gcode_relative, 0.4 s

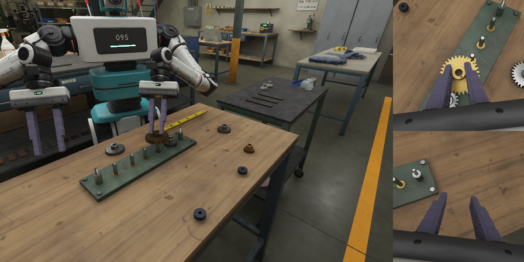R 487 -303 111, 52 -8 -85, -14 -99 0, 44. L 496 -2 98, 48 -31 -82, -54 -84 0, 23. Base. Camera 1112 -203 443, -76 44 -48, 49 87 2

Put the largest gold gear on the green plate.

T2 G91 G1 X0.4 Y-1.4 Z-4.5 A0.1 B0.1 C-0.5 S0.0
